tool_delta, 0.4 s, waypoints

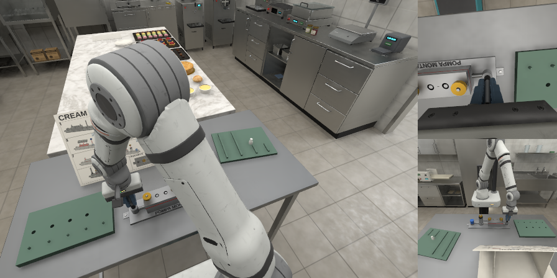R -271 641 361, 0 100 0, -93 0 -37, 11. Base. Camera 715, 0 68 73, 100 0 0

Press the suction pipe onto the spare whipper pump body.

R500500505500500500489
